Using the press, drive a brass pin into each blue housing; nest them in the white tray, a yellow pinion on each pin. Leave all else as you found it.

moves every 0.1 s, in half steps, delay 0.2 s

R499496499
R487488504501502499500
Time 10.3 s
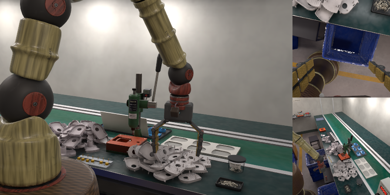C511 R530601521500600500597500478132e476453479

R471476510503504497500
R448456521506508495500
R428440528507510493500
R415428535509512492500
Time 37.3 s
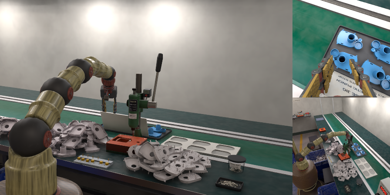C511 R452622740499589545600500501044e431546606

hold
hold
R500498494
hold
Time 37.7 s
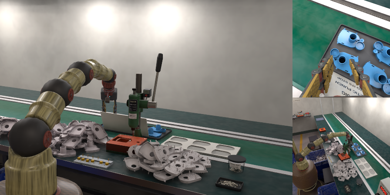C511 R452623740499589546600500502044e431546606

R502500496
R503514503
R502530509
R502544514
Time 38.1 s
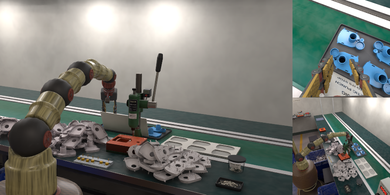C511 R452623740499589546600500502044e431547607

R501542516
R501534513
R500520506
R500506500
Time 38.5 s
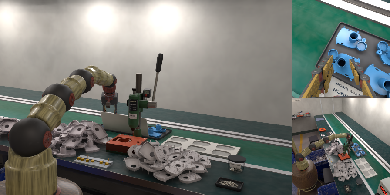C511 R453632744499589545600500502044e432559610

hold
hold
R499496493500500500472
hold
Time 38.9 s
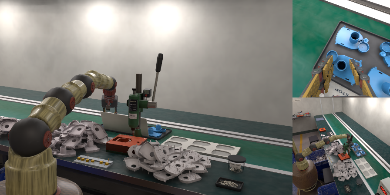C511 R453634745499589546600500502044e432561611

hold
R502496493
hold
hold
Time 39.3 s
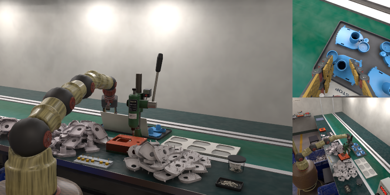C511 R453635745499589545600500502035e432561611

hold
hold
hold
hold
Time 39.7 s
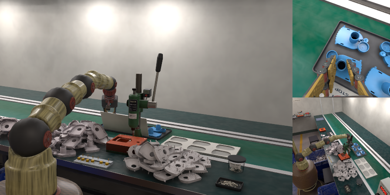C511 R453635745499589545600500502028e432561611

hold
hold
R499494493
R499494490
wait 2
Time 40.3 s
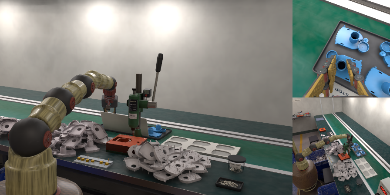C511 R453634745499589545600500502028e432560611

hold
R500472494
R500448492
R501412483
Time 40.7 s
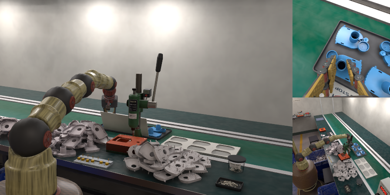C511 R453634745499589545600500502028e432559611

R501396472
R504384461
R506388448
R508396435
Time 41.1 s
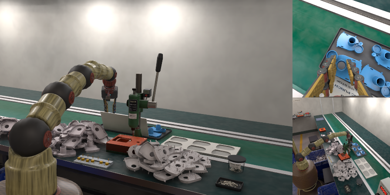C511 R453615741499589546600500502028e431545606

R509404427
R511422411
R514442397
R514466386
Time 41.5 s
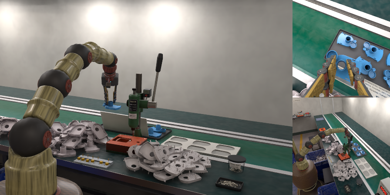C511 R454596727499589546600500502028e431522593

R514482383499502501500
R513496382
R516498382497502500500
R515502380
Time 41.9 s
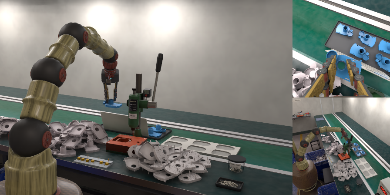C511 R457592704499588547600500501028e430503574

R516506382497502500500
R516514382
R516520385497504500500
R514528386
